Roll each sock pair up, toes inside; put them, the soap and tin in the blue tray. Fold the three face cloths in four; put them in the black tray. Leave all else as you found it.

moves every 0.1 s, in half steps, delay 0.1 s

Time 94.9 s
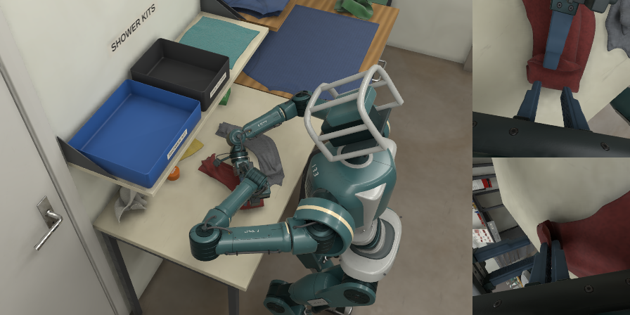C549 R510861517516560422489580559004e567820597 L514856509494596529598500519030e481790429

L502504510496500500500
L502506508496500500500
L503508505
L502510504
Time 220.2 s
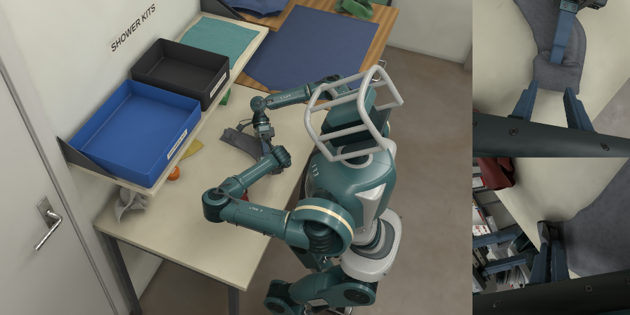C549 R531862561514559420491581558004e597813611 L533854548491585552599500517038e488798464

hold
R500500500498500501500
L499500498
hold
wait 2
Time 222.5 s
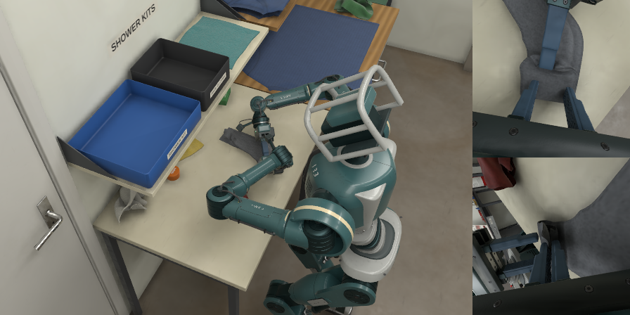C549 R531861561513558420491581558004e597813611 L535860553492585552599500516038e491802469

L500512500
L500512500
L500512500
L500512500
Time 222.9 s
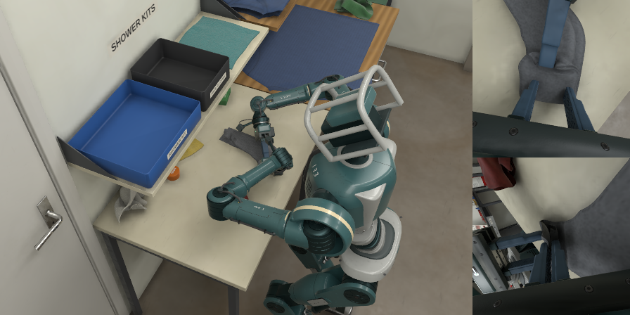C549 R531861561513558420491581558004e597813611 L535862553492585552599500516038e491803469

L500512500
L500510500
L500508500
hold
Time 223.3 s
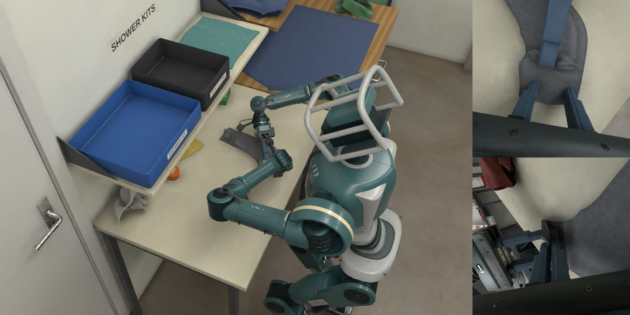C549 R531861561513558420491581558004e597813611 L535864553492585552599500516038e491804469

hold
R499498498500500500512
R500494496
hold
hold
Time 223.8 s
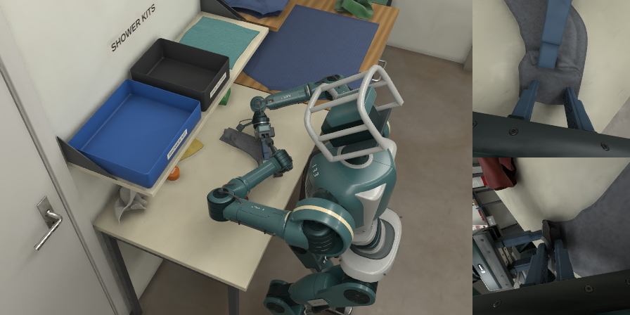C549 R531861561513559420491581558012e597813611 L535864553492585553599500516038e491804469

hold
R498500510504500500500
R497498521507500501500
R493494532512500503500
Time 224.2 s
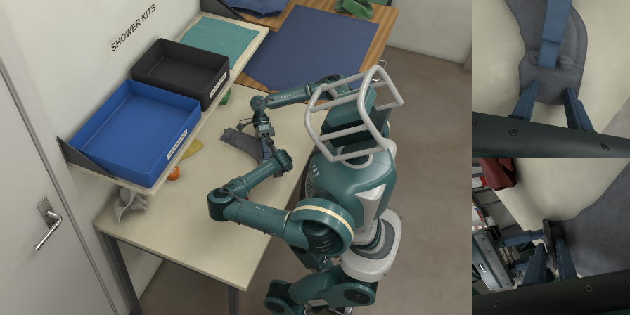C549 R531861562513560421491580560016e597813611 L535864553491585553599500516038e491804469

R492488535517500503500
R497478521519500502500
R501472502516500501500
R502474490510500502500
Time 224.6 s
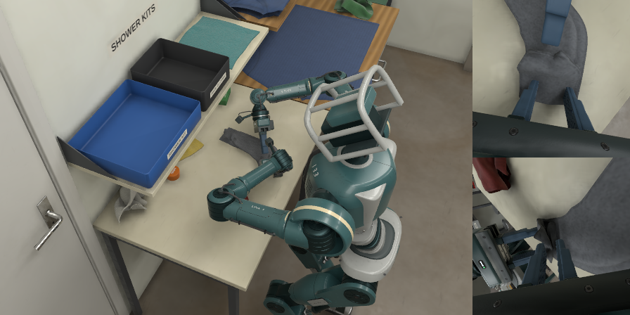C549 R530858567512568428490573567016e597810612 L535864553492585553599500516038e491804469

R501480488505500502500
R501490493
hold
hold
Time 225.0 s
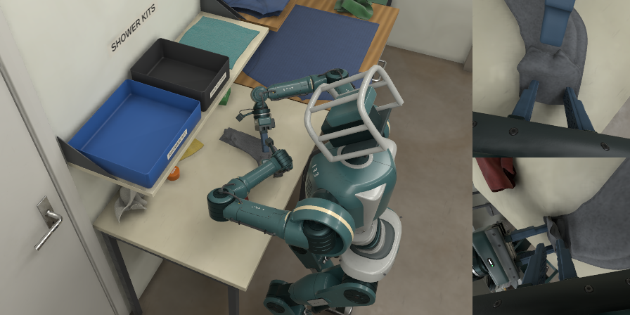C549 R530854566511572431489569571016e598807613 L535864553491585553599500516038e491804469

hold
R500500500
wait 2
R504500494
R508500483502500499500
R514502474
R518502467503500501500e508488503
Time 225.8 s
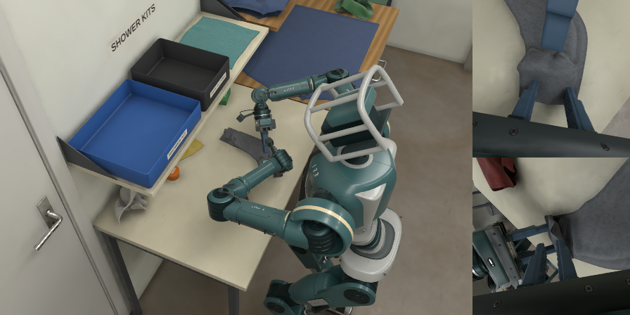C549 R531854565511572431489569571016e599807613 L535864553492585553599500516038e491804469

R519504465504500500500e510492502
R517506466504498500500
R511520477504500500500
R506532489505500502500
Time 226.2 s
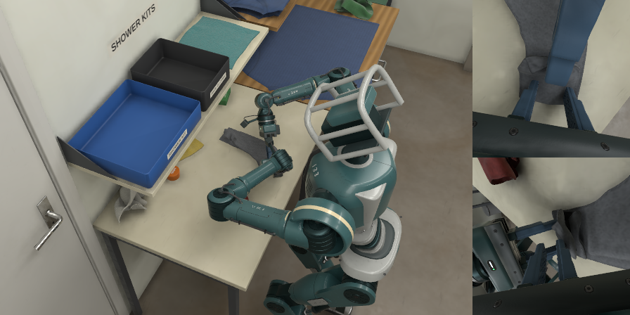C549 R535854557511574434488567573016e601806613 L535864553492585553599500516038e491804469

R502532495
R501526497503500501500
R500514500
hold
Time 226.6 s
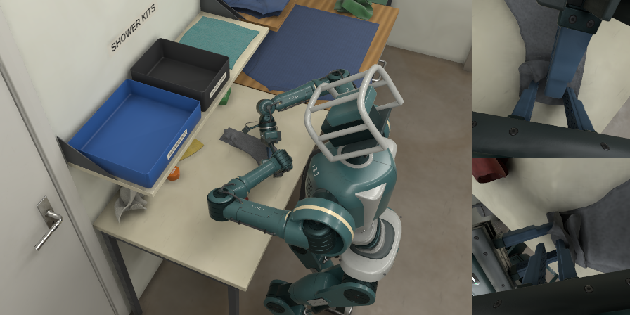C549 R536861555511576436488565575016e601808613 L535864553492585553599500516038e491804469

hold
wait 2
L500486491
L498468477497498499500
L486454451493496499500
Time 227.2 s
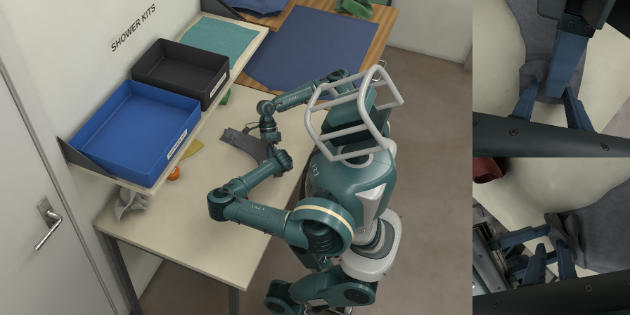C549 R536861555511576436488565575016e601808613 L535864553492585552599500516038e491804469

L475450428488494497500
L468452413485492496500
L467456410485492496500
L462460409485490496500
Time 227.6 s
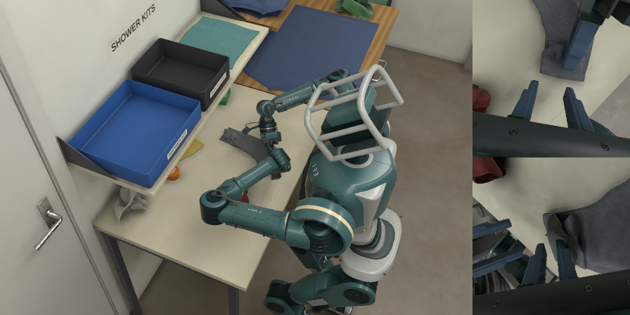C549 R536861555511576436488565575016e601808613 L531853539491588546598500520038e485795459

L456466410483488497500
L448474412480486496500
L443480412480482494500
L439482412480480494500
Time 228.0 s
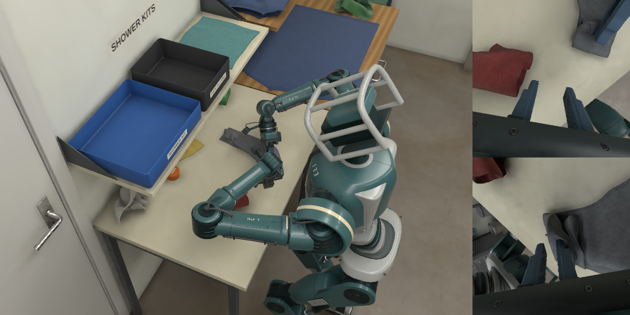C549 R536861555511576436488565575016e601808613 L522846520490593535596499528038e481788442

L439484412481480493500
L437488412484482494500
L436494415487482495500
L433498419489484496500
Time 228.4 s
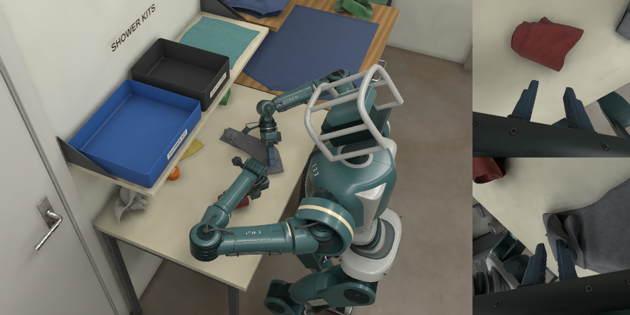C549 R536861555511576436488565575016e601808613 L511843504491597523592499540038e482784422

L432500419491486495500
L432502421492486497500
L435502422494486496500
L432502421494486496500
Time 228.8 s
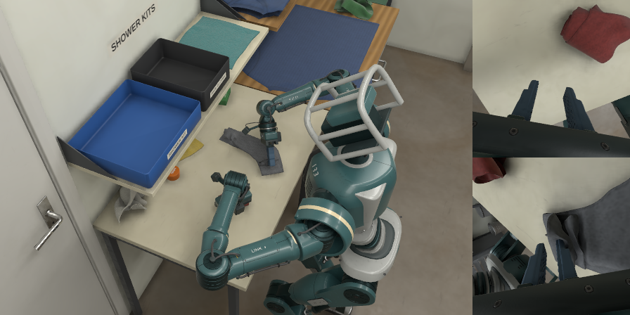C549 R536861555511576436488565575016e601808613 L495842484492599514586499551038e488785402

L432502421494486496500
L432504421493486499500
L436504424493486499500
L446502437495488498500
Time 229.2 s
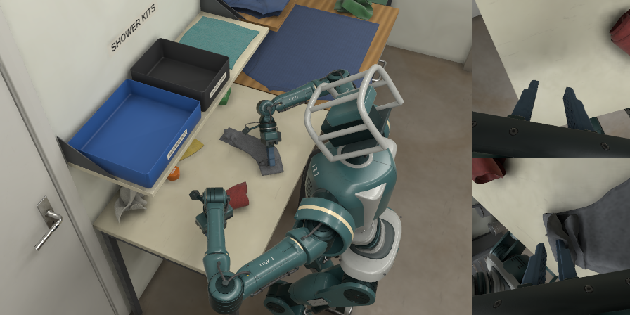C549 R536861555511576436488565575016e601808613 L481843467494599509580499560038e496787388

L461500454496492497500
L480500476
L492500493
hold
